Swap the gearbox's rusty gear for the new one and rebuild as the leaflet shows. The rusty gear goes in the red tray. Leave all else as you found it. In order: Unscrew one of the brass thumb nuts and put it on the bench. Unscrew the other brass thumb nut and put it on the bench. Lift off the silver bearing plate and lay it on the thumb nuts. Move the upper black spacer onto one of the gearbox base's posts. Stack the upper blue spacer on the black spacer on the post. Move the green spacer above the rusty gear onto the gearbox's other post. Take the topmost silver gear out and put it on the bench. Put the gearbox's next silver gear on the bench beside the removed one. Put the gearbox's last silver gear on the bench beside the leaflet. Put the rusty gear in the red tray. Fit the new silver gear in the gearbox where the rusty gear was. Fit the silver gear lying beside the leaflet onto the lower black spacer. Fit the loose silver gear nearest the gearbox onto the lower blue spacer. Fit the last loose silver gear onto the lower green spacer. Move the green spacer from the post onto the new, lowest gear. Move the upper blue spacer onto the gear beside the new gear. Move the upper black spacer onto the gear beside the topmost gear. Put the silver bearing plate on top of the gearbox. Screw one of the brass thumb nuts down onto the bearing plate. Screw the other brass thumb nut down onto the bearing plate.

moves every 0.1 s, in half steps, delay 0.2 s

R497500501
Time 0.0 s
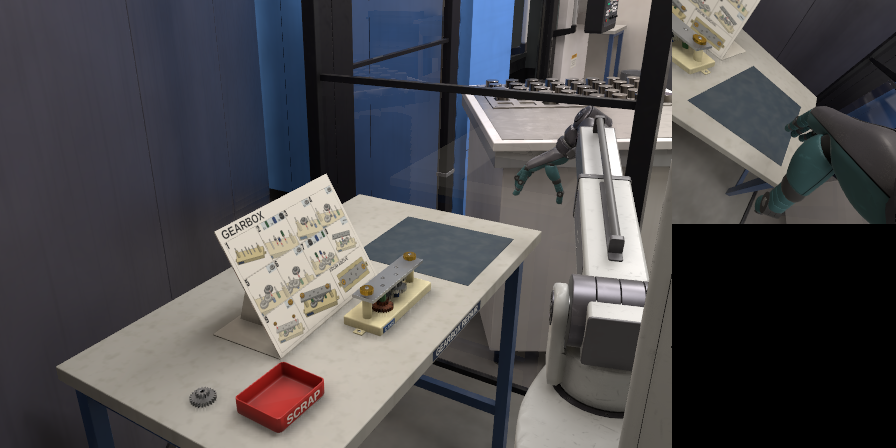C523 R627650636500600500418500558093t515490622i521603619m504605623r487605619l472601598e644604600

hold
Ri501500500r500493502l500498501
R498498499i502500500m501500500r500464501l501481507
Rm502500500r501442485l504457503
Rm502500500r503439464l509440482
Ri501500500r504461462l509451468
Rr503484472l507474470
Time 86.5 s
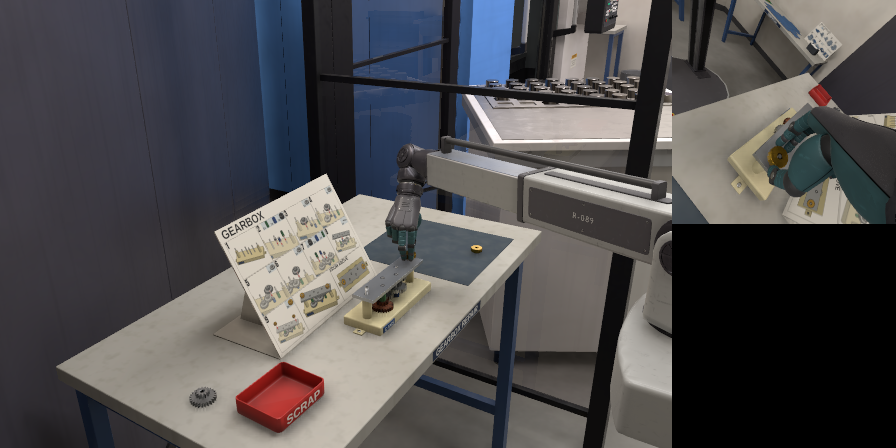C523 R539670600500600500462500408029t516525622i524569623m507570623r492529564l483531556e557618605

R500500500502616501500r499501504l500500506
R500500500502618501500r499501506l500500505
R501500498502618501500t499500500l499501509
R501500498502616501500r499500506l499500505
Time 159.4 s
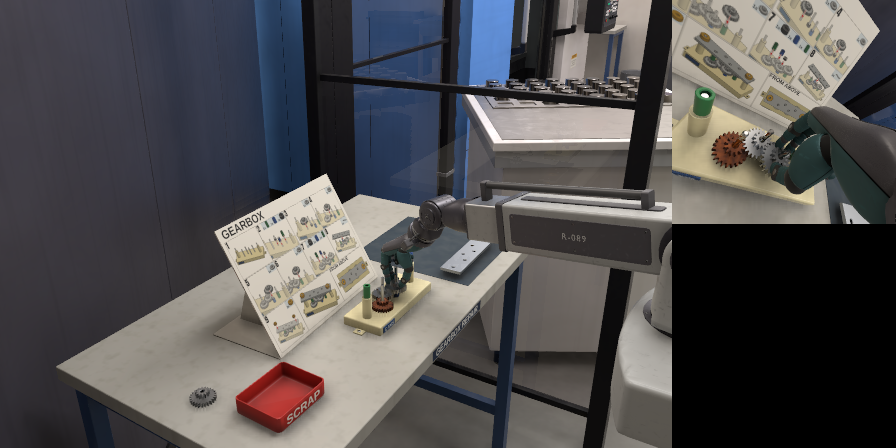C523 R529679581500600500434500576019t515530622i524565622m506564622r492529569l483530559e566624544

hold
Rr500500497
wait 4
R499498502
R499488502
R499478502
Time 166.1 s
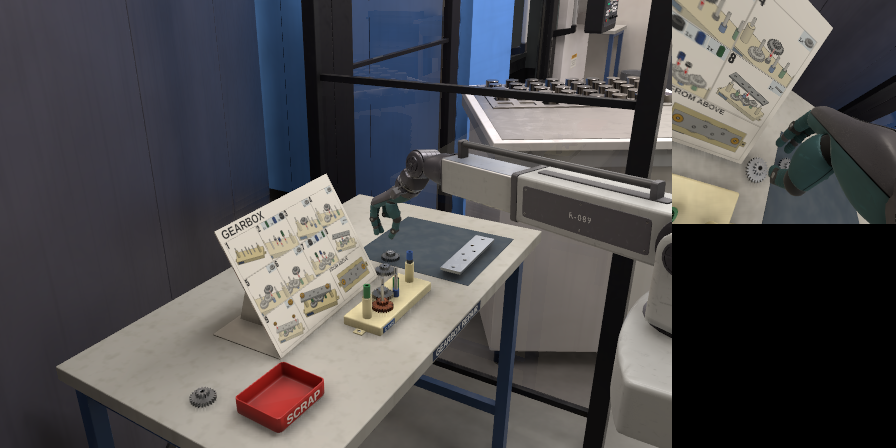C523 R526663618500600500430500571027t515526622i524569623m506569623r491532578l482532569e560613581

R487492397498464499500
R486500391497462501500
R487506394497462501500
R489516398497462501500
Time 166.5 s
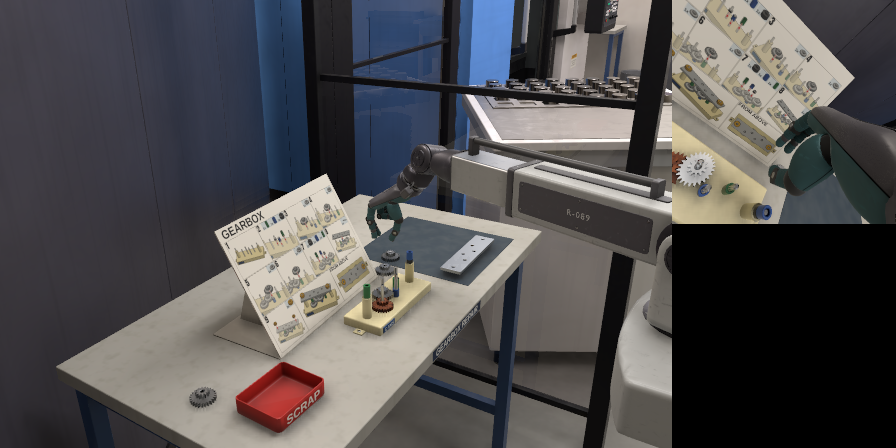C523 R523658597500600501414500551027t515526622i524569623m506569623r491532579l482532570e562607567

R490540419498470499500
R494568455498484499500
R496578484497494501500
R499566497
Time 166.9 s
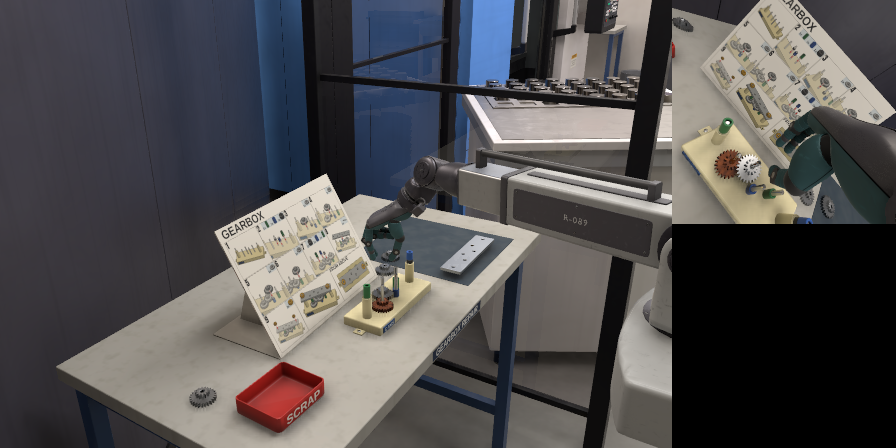C523 R521663578500600501405500530027t515526622i524569623m506569623r491532579l482532570e563610554

R500542500
R501520503500500500500
hold
hold
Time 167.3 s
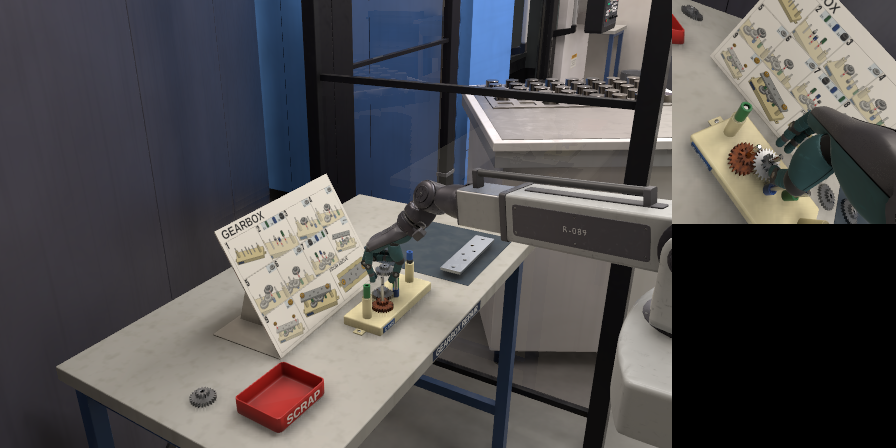C523 R521675577500600500404500529027t515526622i524569623m506569623r491532579l482532570e563621553

R500500500
R500508500500502500500
R499522502500506500500
R499530502500506500500
R500532500500504500500
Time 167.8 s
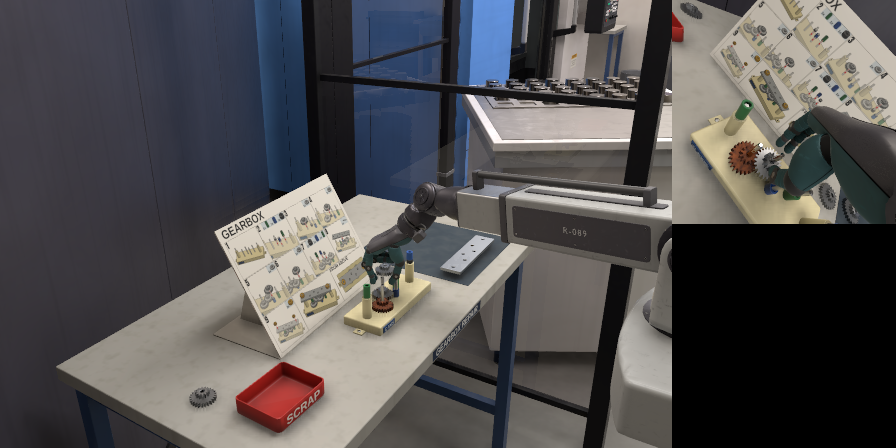C523 R521676577500600500405500530027t515526622i524569623m506569623r491532579l482532570e563622553

R500524500
hold
hold
Rm501500500
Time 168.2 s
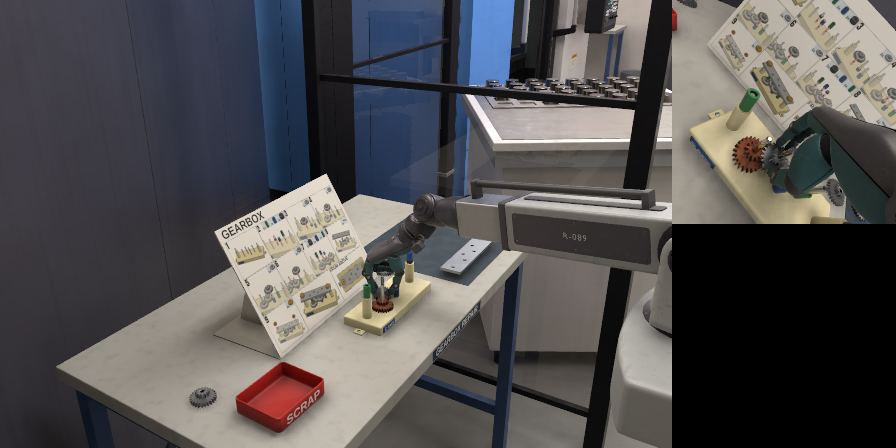C523 R521682577500600500405500532027t515526622i524569623m506569623r491532579l482532570e563627552

hold
Rt500504500i500498500m500497500
Rt500505500i500497500m500495500
Ri500497500
Rt500501500i500496500m500499500
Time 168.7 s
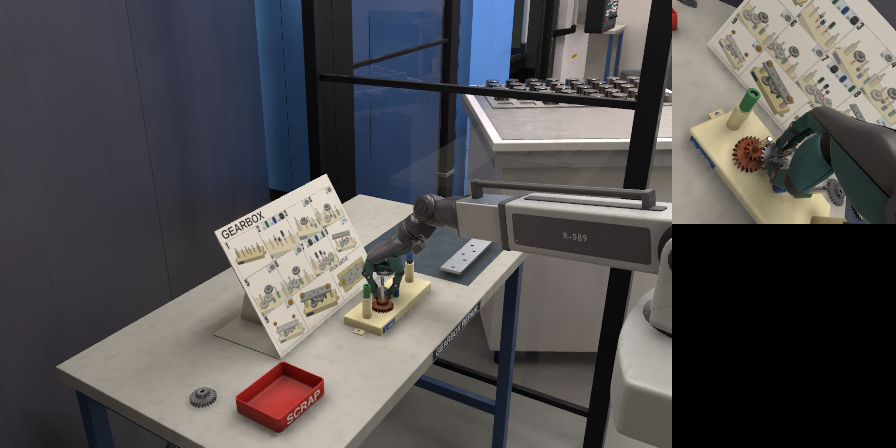C523 R521682577500600500405500532027t515527622i524568623m506568623r491532579l482532570e563627552

Rt500505498i499500500m500498499r500499499
R499504502t501510496i499498499m500496498r500499496l500500498
Rt501515495i499496499m500493498l501499496
Rt501513496i500495499r500499496l502499496
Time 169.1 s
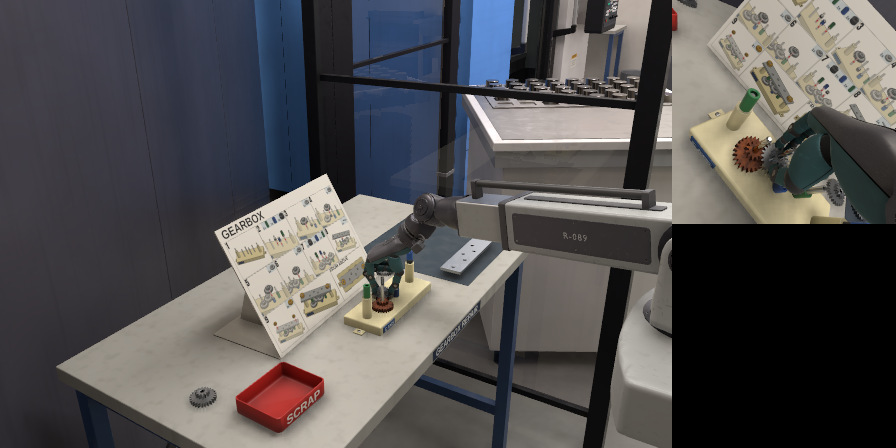C523 R521682577500600500405500532022t515528622i524565623m506566623r491532579l482532570e563627552

Rr500499496l502500496
Rr500499496l501500496
Rr500499496l501499496
Rr500499496l500499496
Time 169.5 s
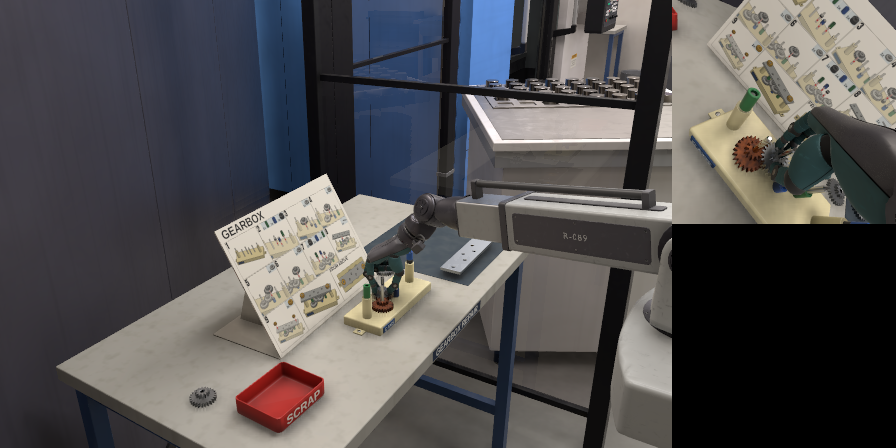C523 R521682577500600500405500532020t516530621i524565623m506565623r491530575l483531565e563627552

Rr500499496l500500496
hold
Rr500499496l500500498
Rr500500496l500500498
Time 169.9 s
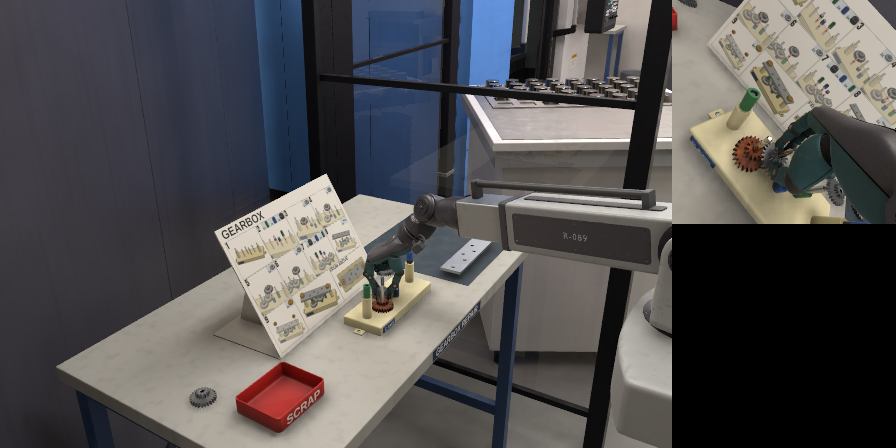C523 R521682577500600500405500532020t516530621i524565623m506565623r492529569l483531559e563627552

hold
Rr500500497
hold
Rr500500497
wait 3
R499496502
R499482502
R499470502
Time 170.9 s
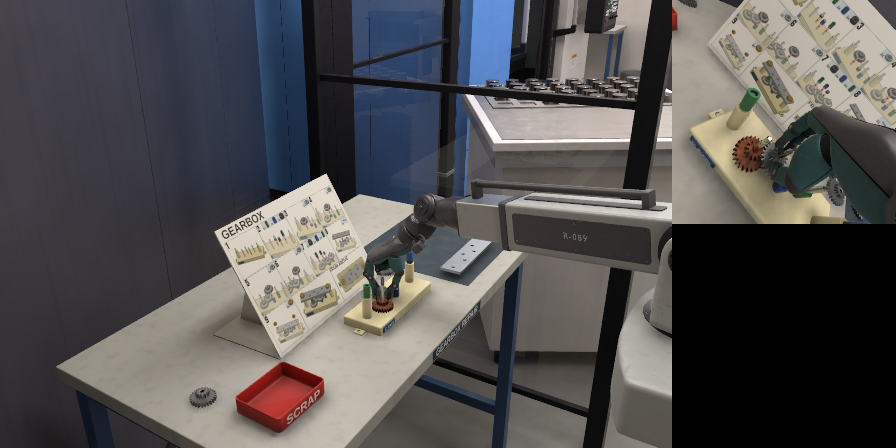C523 R521682577500600500405500532020t516530621i524565623m506565623r492528564l483531556e563627552

R499466502
R499466502
R499466502
R499468502
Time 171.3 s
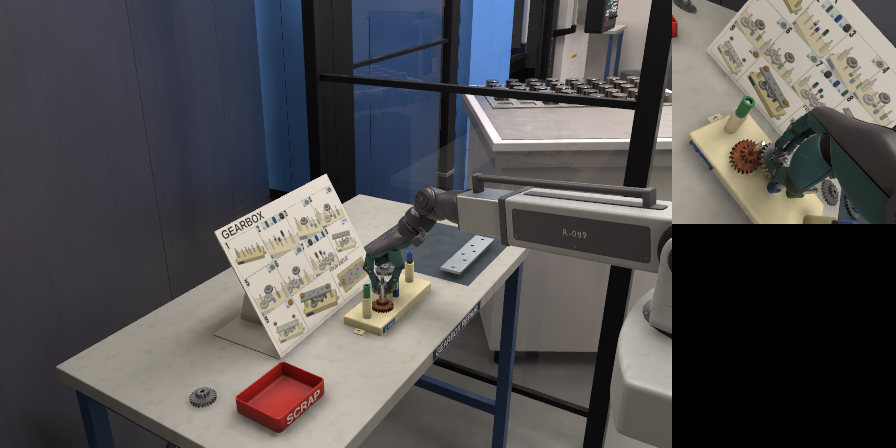C523 R521677577500600500405500532020t516530621i524565623m506565623r492528564l483531556e563623552

R499468502
R499476502
R499488502t500511497m499493497
hold
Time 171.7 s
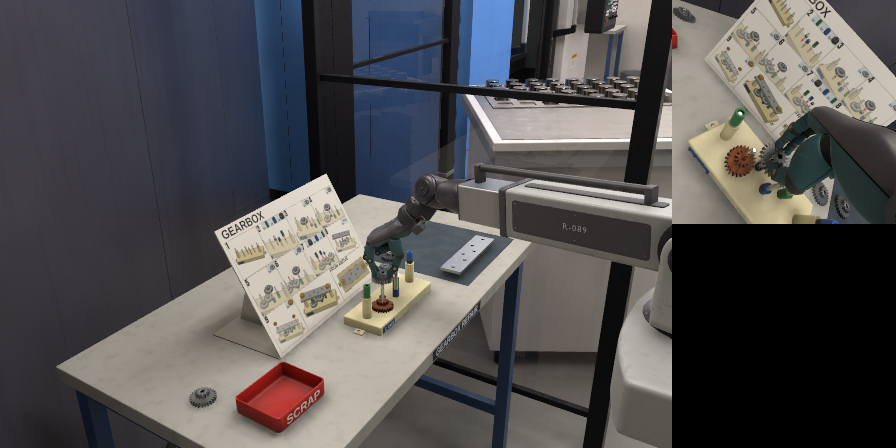C523 R521670577500600500405500532020t516531621i524565623m507565623r492528564l483531556e564617552

hold
R497476498
R491456492
R470462473
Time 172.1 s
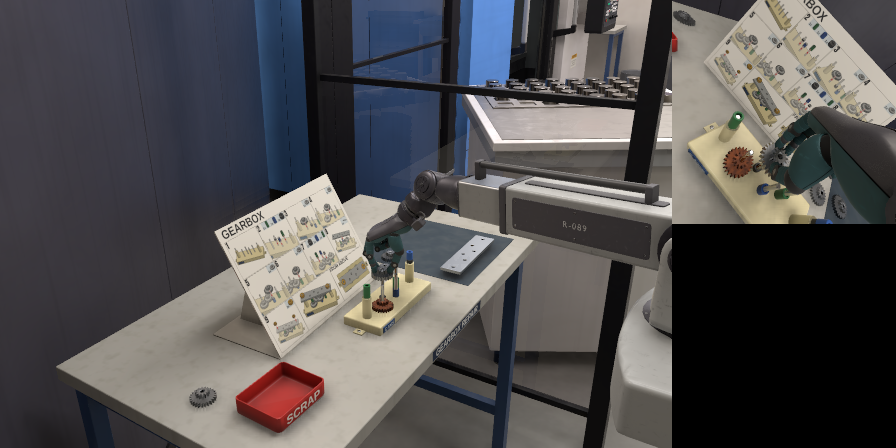C523 R521669577500600500405500532019t515531622i524565623m506564623r492528564l483531556e564616552

R444482453
R431494440
R430498437
R430500437
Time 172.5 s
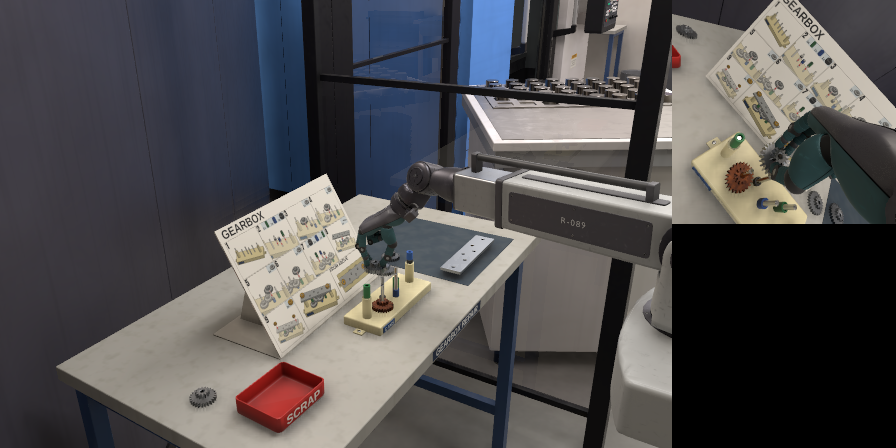C523 R515662572500600500405500532019t515531622i524565623m506564623r492528564l483531556e558610548

R431500440
R431506440
R434516442
R448542455
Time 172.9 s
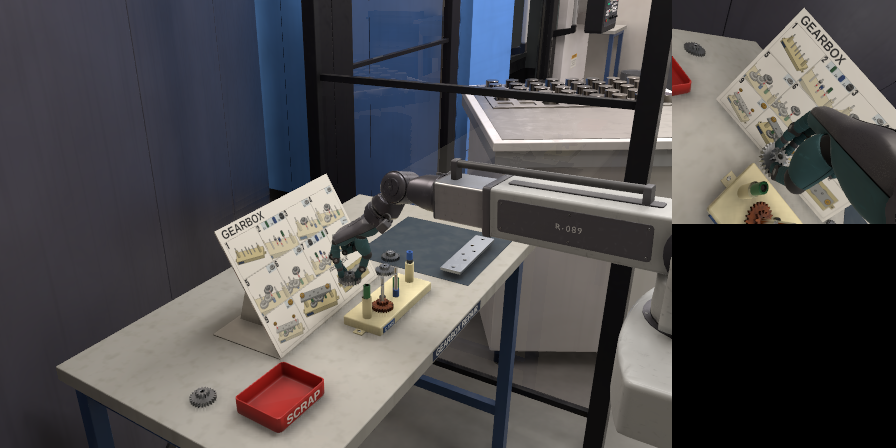C523 R500662558500600500405500532019t515531622i524565623m506564623r492528564l483531556e546610537

R465568469
R483584485
R495586497
R501574503
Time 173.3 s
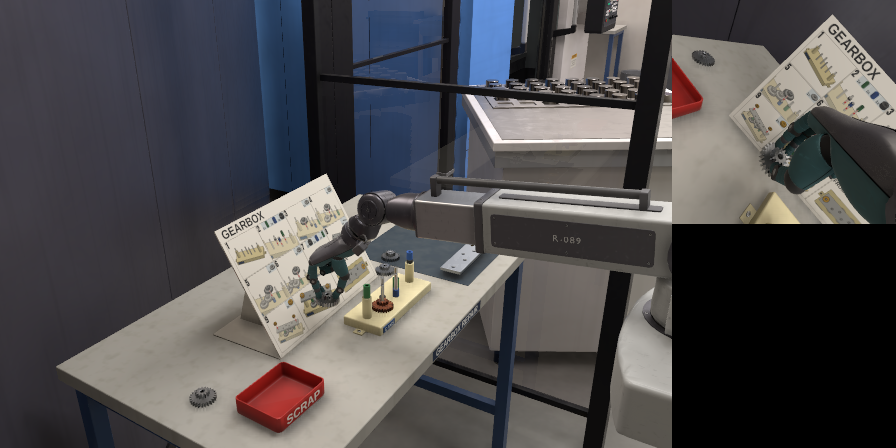C523 R489670548500600500405500532019t515531622i524565623m506564623r492528564l483531556e536617529

R501556503
R502530501
hold
hold
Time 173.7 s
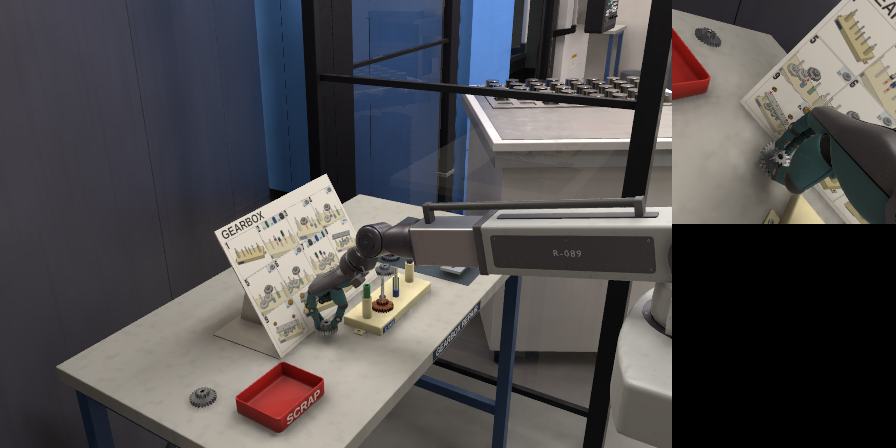C523 R488686548500600500405500532019t515531622i524565623m506564623r492528564l483531556e535631528

hold
R499510502
R499518502
R499514502
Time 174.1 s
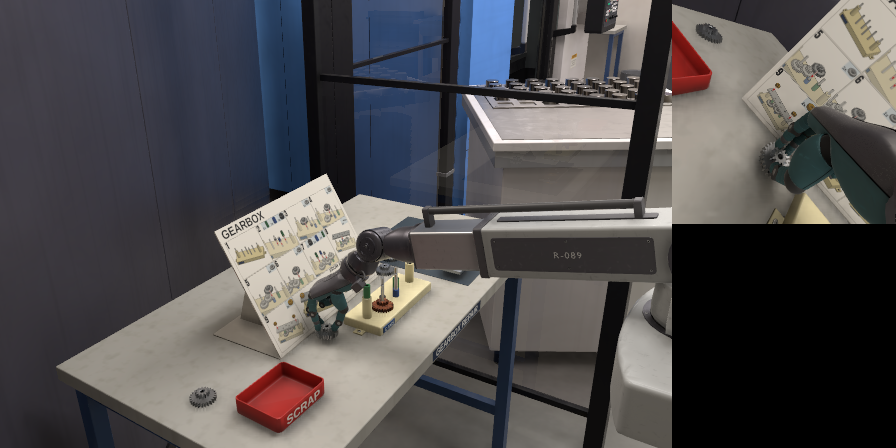C523 R488687548500600500405500532019t515531622i524565623m506564623r492528564l483531556e536632528

hold
Rt499510497i499495499
hold
Rt499508498i499496499m500495498
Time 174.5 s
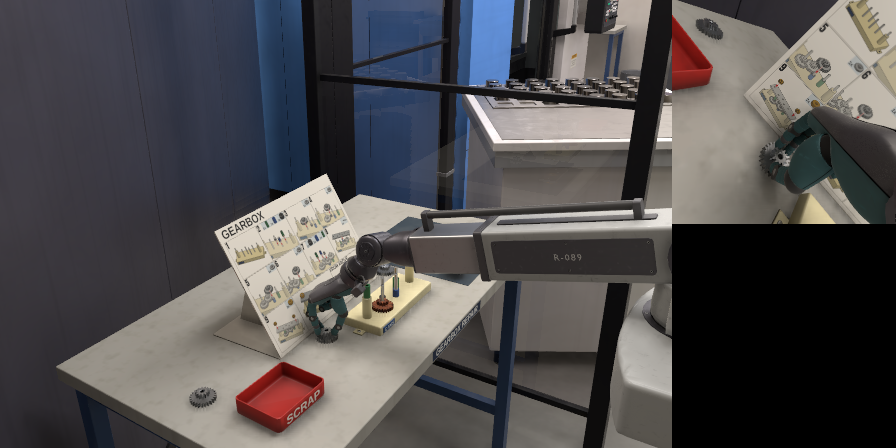C523 R488690548500600500405500532019t515531622i524565623m506564623r492528564l483531556e535634529

Rt500503499i500499500m500498499r500500499
Rt501500500i500501500m500501500r500500499
Rt501500500i500501500r499500500
Rt501499500i500501500m500501500r499500500
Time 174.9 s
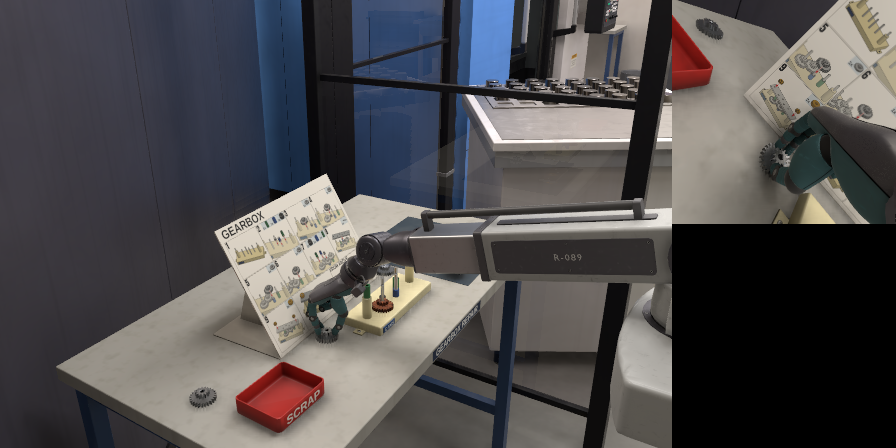C523 R488690548500600500405500532020t514530622i524565623m506565623r492528564l483531556e535634529

Ri500502500m500501500r500500499
Rt501498500i500503500m500502500r500500499
Ri500502500
Ri500501500
Rt500499500i500499500m500501500r500500503l500499505
R501496503r500502509l500500509
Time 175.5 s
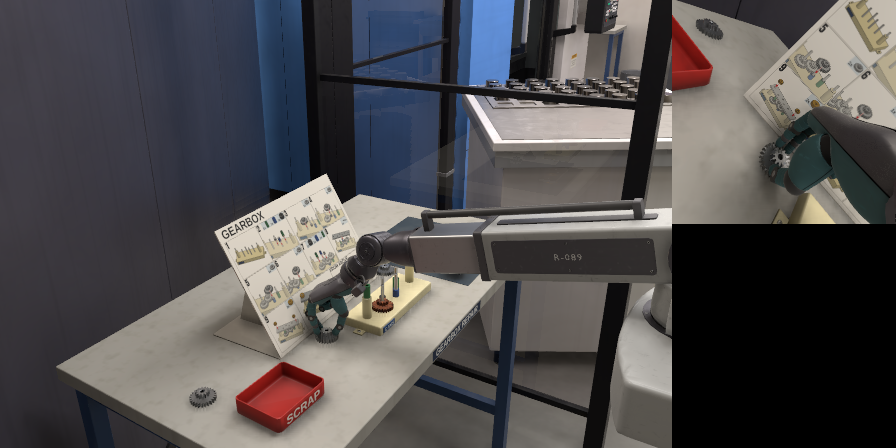C523 R488690548500600500405500532026t516527622i524569623m506568623r492528565l483531556e535634528

R502476501i500500501m501501500l500500507
R500454500i500501500r500501505l500502509
R499432502r500501503
R501420503500502500500r500501503
R504412505500512500500r499501503
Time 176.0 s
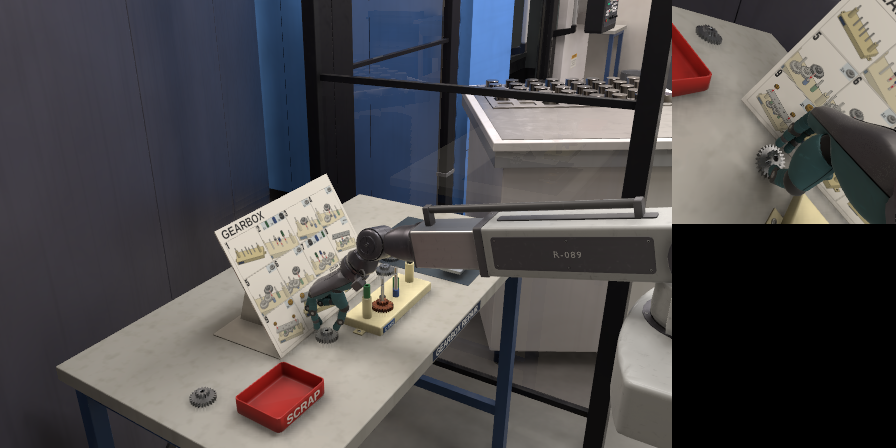C523 R488685548500600500405500532027t516527622i524569623m506569623r492530574l483531565e536630528

R509414508498524499500l500501502
R520426514498544499500l500501502
R528440519500566500500
R534462525501584498500
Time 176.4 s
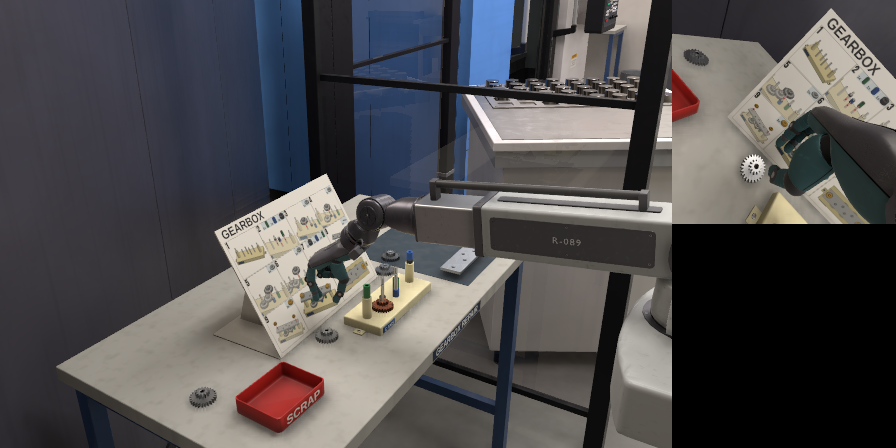C523 R489667548500600500409500540028t516527622i524569623m507569623r491531578l482532569e537615527

R539482528501598498500
R543494530501602498500
R544500531501604498500
R543502533501604498500
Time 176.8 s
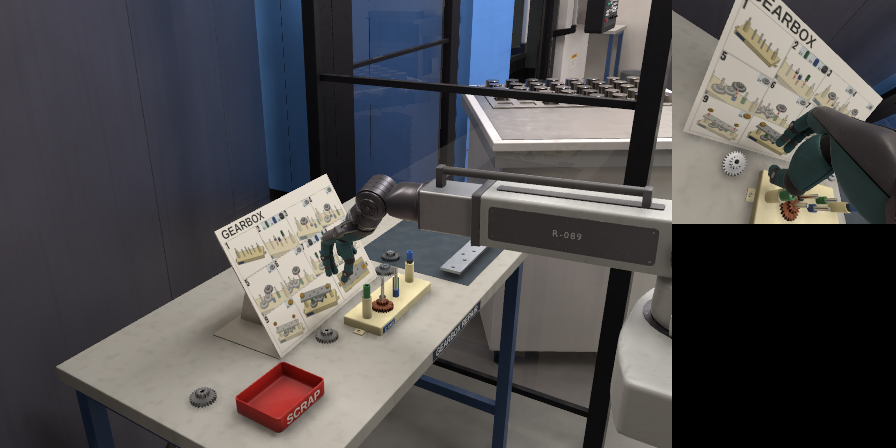C523 R496658553500600499446501584028t516527622i524569623m507569623r491531578l482532570e536607519

R542502532502606497500
R543502530500606496500
R543502530499606497500
R543502533499604497500
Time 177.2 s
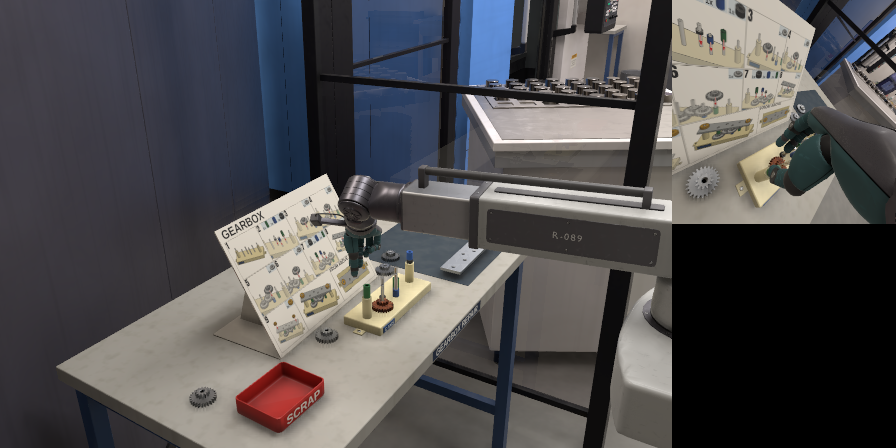C523 R506658559499600500519501598028t516527622i524569623m507569623r491531578l482532570e527607519

R543506533499602497500
R539524528498592496500
R531544523498578496500
R519566516499546497500
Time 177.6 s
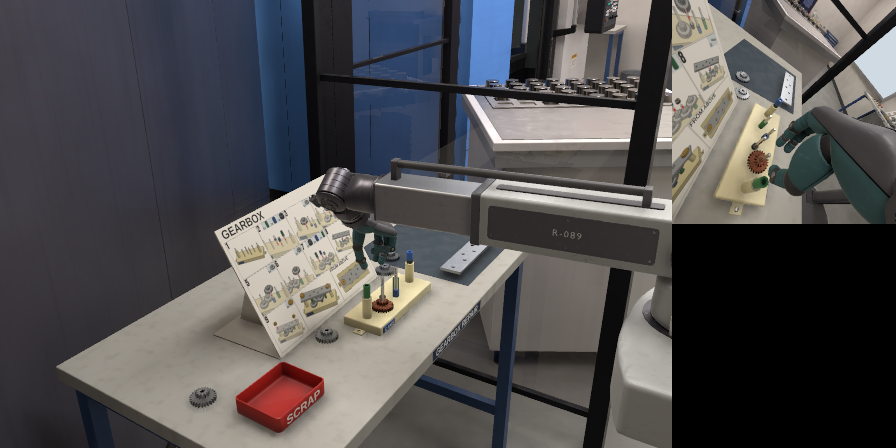C523 R515658565498600501581501558028t516527622i524569623m507569623r491531578l482532570e517607533

R508580507498518499500
R502574501
R499556502
R499530502
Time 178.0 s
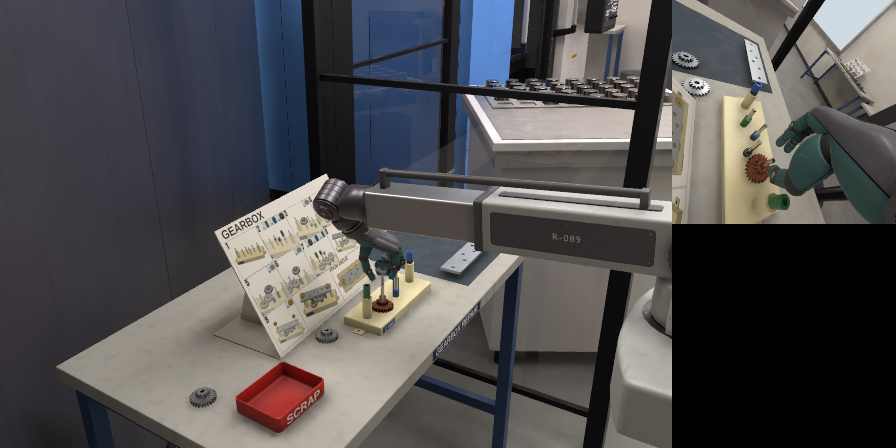C523 R520670568500600501597500524028t516527622i524569623m507569623r491531578l482532570e514618543

hold
R500500500
hold
R502502501
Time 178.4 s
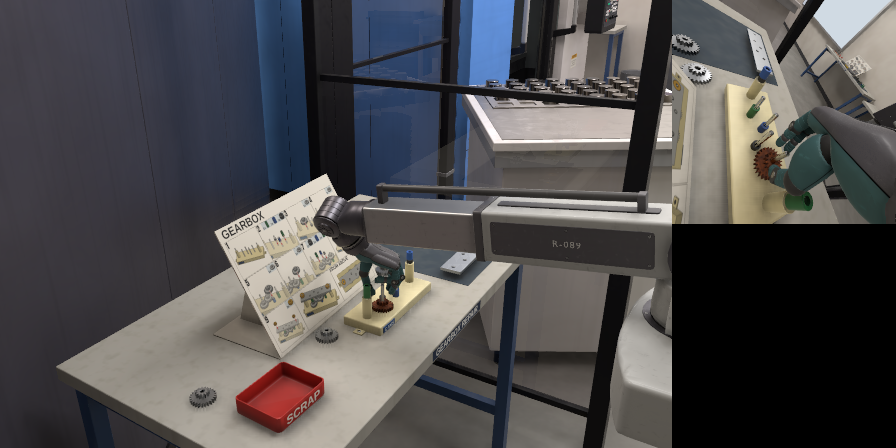C523 R520678568500600500597500524028t516527622i524569623m507569623r491531578l482532570e514624544

R502514501500506500500
R504526500500510500500
R503532499500508500500
R502530501
R500518500
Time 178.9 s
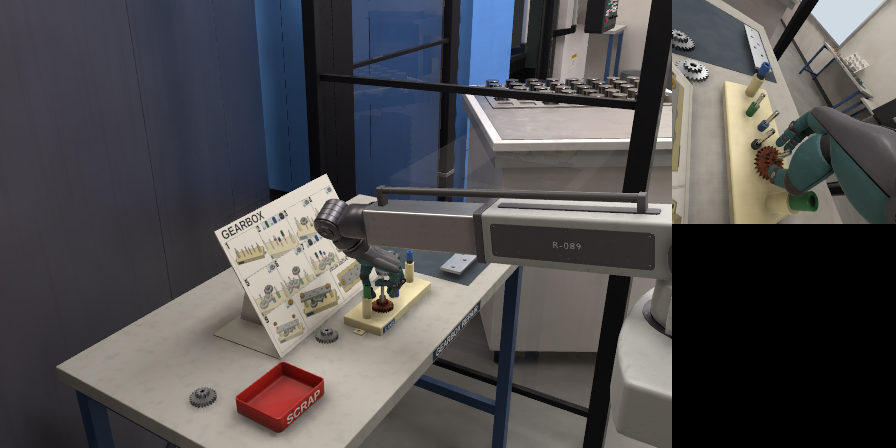C523 R520681568500600500598500521028t516527622i524569623m507569623r491531578l482532570e514626545

hold
Rt499499500
hold
Rt499501500m500498500
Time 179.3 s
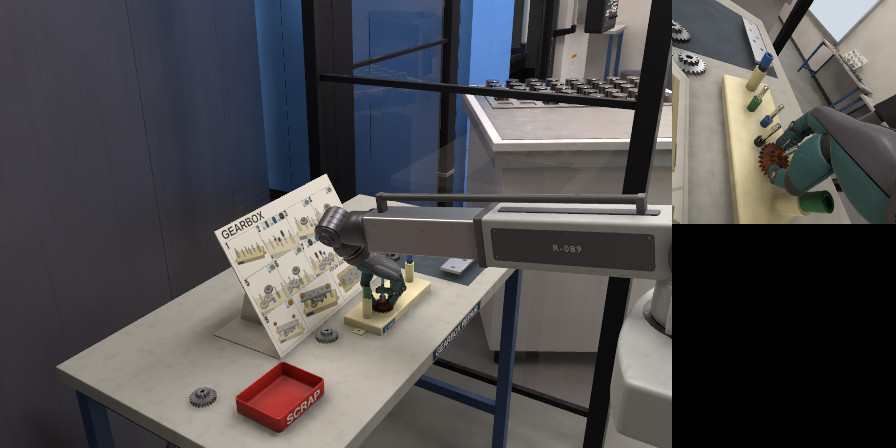C523 R520684568500600500598500519028t516526622i524569623m507569623r491531578l482532570e514630545

Rt499504500i500497500m500495500
hold
Rt499504500i500497500
Rt499502500i500498500m500499500
Rt500505499m500497499r500500499
Rt500510497i499497499m499495498r501499496l501499497
Rt501514495i499495499m499493497
Rr500499496l502499496
Ri499495499m500493498r500499496l502500496
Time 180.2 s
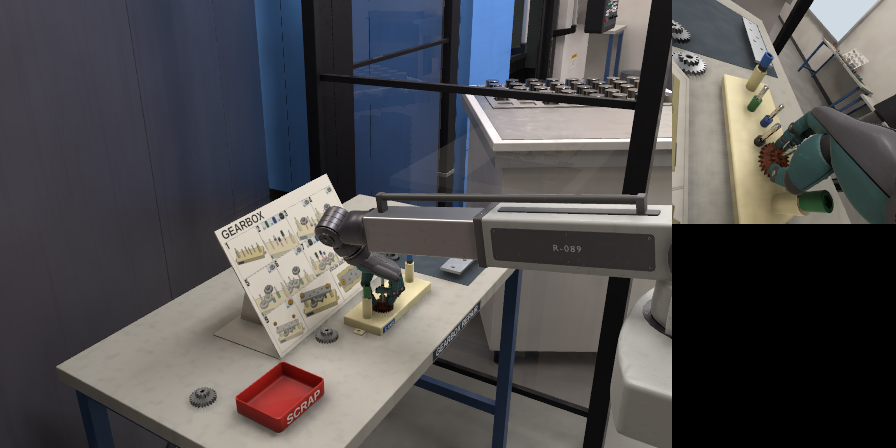C523 R520684568499600500598501519022t516529622i524566623m506565623r491531578l482532569e514630545

Ri499495499r500499496l502500496
Rr500499496l501499496
Rt500512496r500499496l500499496
hold
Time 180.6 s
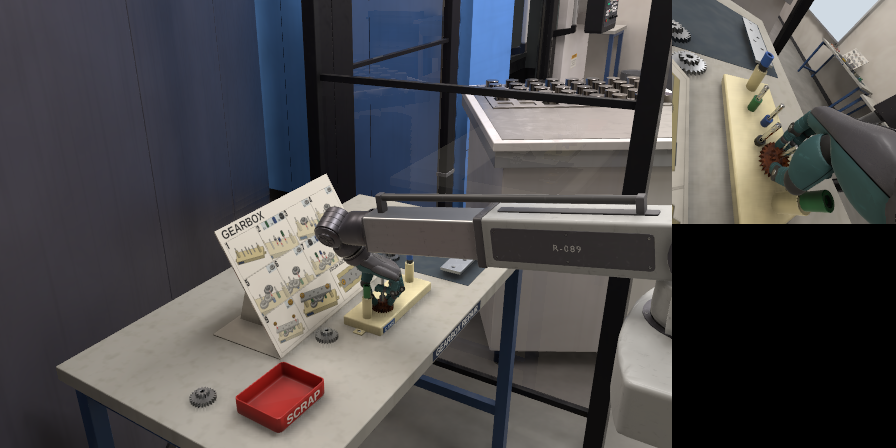C523 R520684568500600500598500519019t516530621i524565623m506564622r492530573l484531564e514630545

Rm500494498r500499496l500500497
Rr500499496
hold
Rr500500496l500501499
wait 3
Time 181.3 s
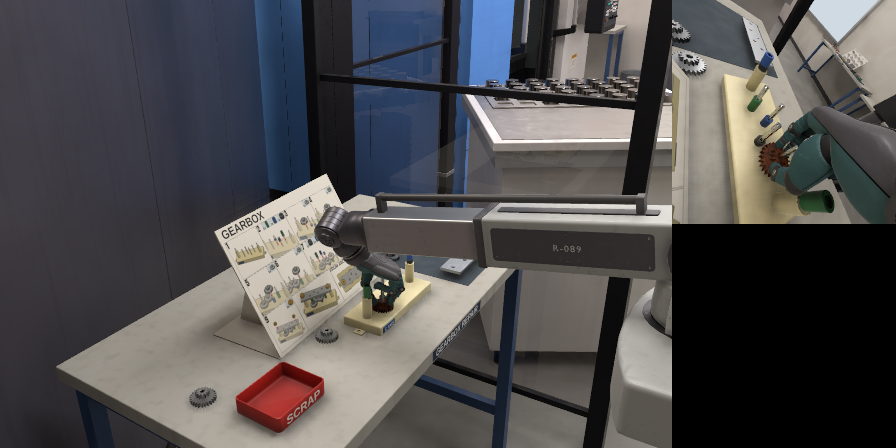C523 R520684568500600500598500519019t516530621i524565623m506563622r492528566l483531557e514630545

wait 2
R501500503r500501498l501500500
R501490503
R502478501
R500468500
R500466500
R502468501
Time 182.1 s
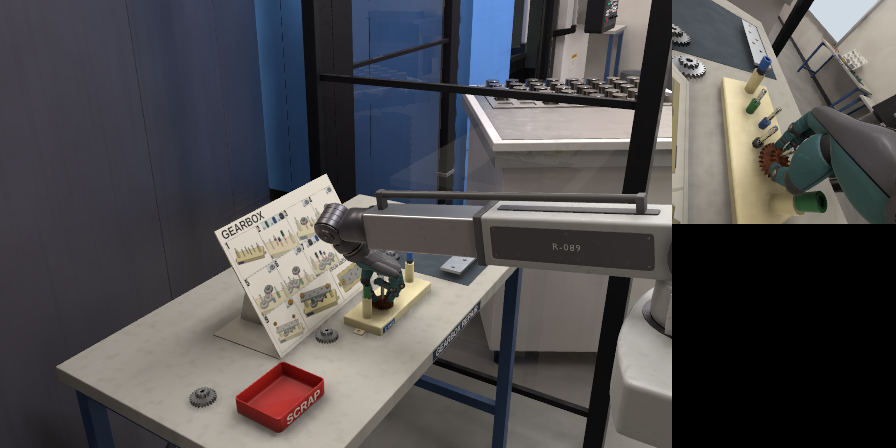C523 R520682568500600500598500519020t516530621i524565623m506564623r492529564l483531556e514628545

R502468501
R502468501
R502468501
R501470503
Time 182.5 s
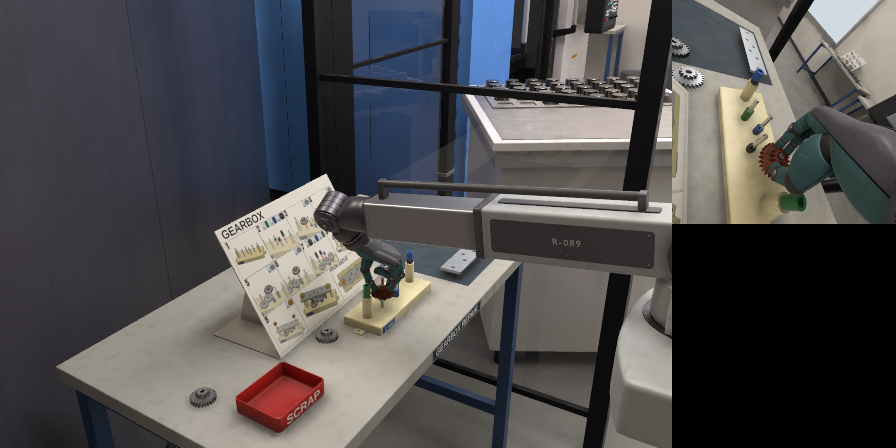C523 R520675568500600500598500519019t516530621i524565623m506564623r492529564l483531556e514622545

R500472500
R500484500
R499494502
R501498503
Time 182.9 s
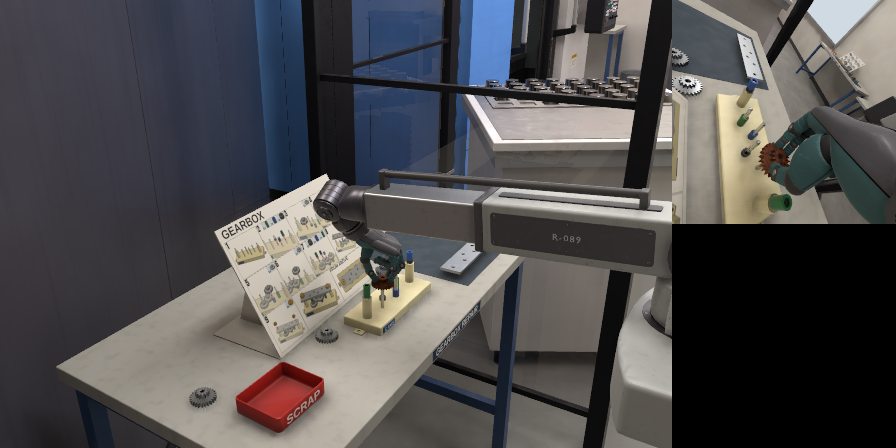C523 R520669568500600500598500519019t516530621i524565623m506564623r492529564l483531556e514617545

hold
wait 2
R498480499t499511497i499495499m500493497
R494460494500496500500
R480462474500476500500
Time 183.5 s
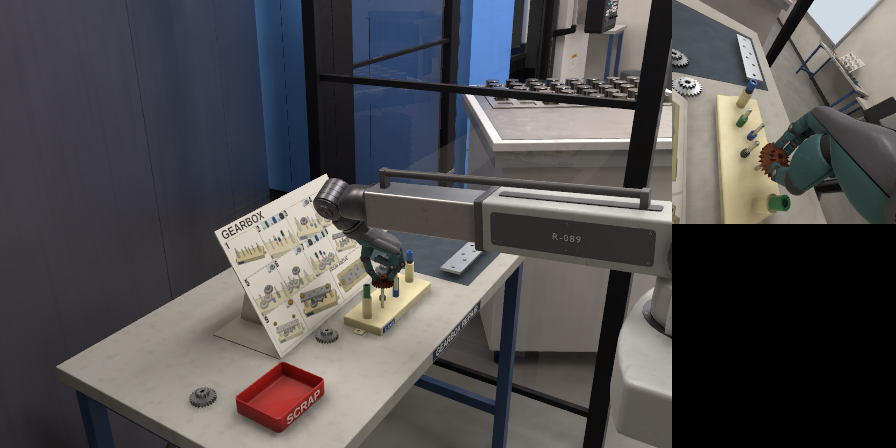C523 R520669568500600500598500519019t516530621i524565623m506564623r492529564l483531556e514616545

R464478451500458500500
R455490436500446500500
R451498431500444500500
R451506431500444500500
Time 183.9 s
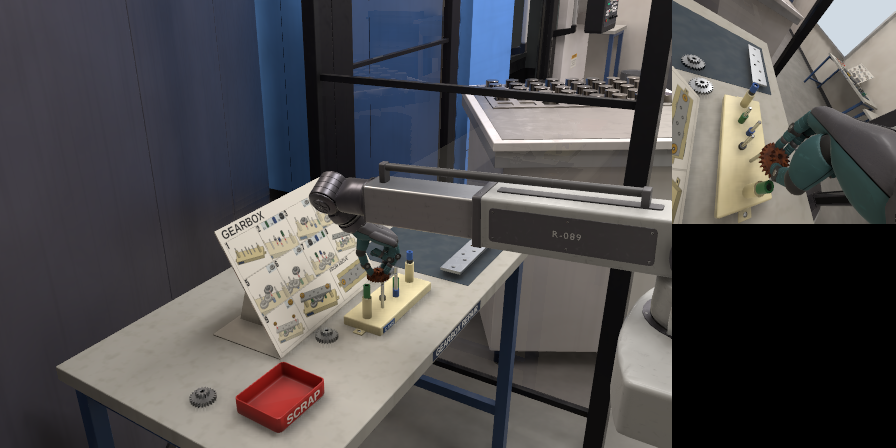C523 R516662562500600500594500535020t515530622i523565623m506564623r492529564l483531556e513610536

R451514433500444500500
R456530441500448500500t501512497
R460546446499452502500
R464556451499458502500
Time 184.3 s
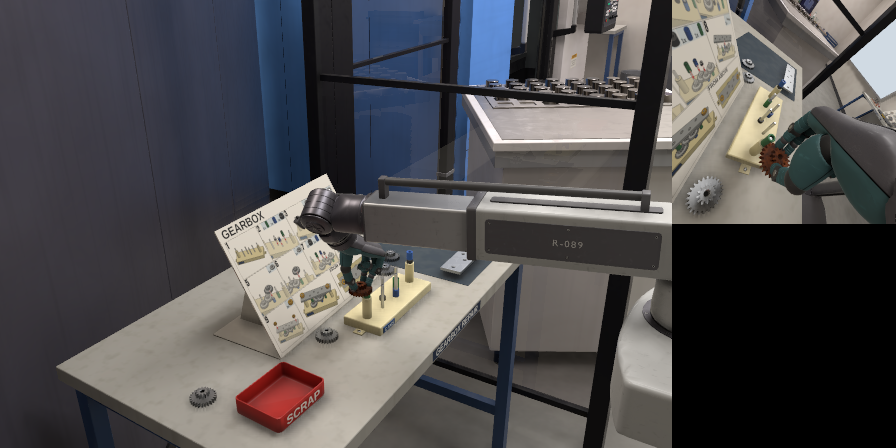C523 R506663548500600500572500570020t515530622i523565623m506564623r492529564l483531556e511611515

R466556452499460502500
R460544446499454502500
R457526439499448502500
R453510435499444502500
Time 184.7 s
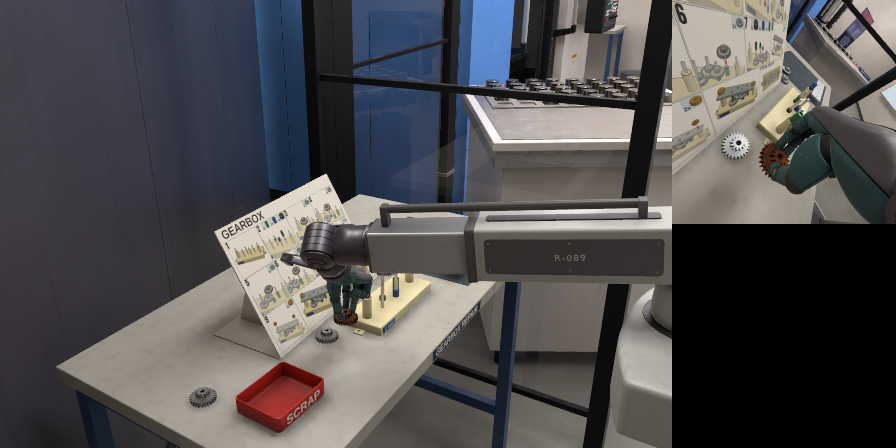C523 R497674536500600500545500589019t515530622i523565623m506564623r492529564l483531556e511621502

R451502433499442502500
R450498432499442502500
R451498431499442502500
R451498431499442502500
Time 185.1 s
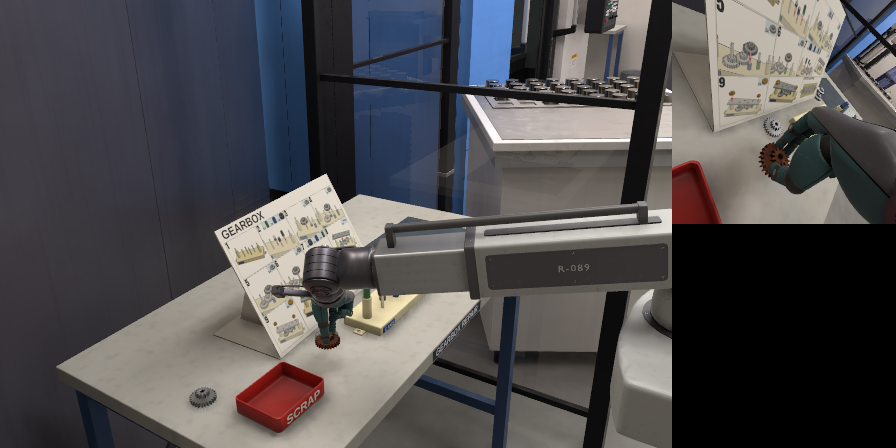C523 R487678522500600500506500600019t515530622i523565623m506564623r492529564l483531556e513623489

R451500433499442502500
R450500432499440502500
R451502433497442501500
R456514441497448501500
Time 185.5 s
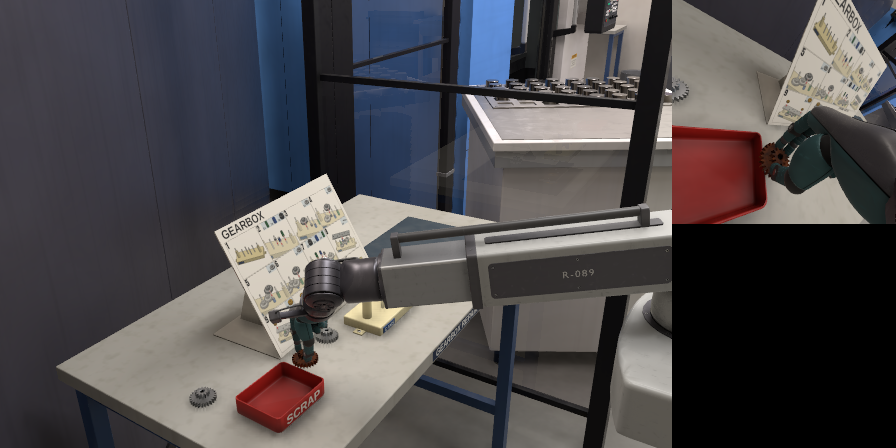C523 R477678507500600501464500593019t515530622i523565623m506564623r492529564l483531556e514623478

R463528452499458502500
R479538473499476502500
R492540493
R499526502
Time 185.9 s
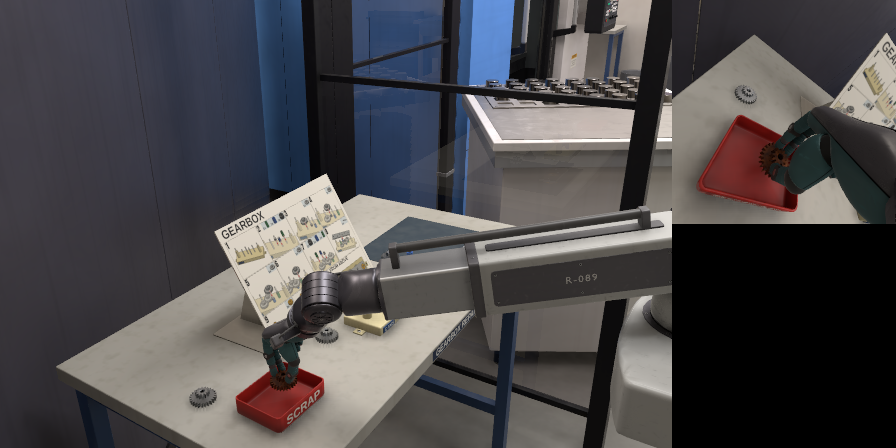C523 R467681494501600501432500573019t515530622i523565623m506564623r492529564l483531556e513626473

R501508503497500501500
R501500503
hold
R501500503t502512496
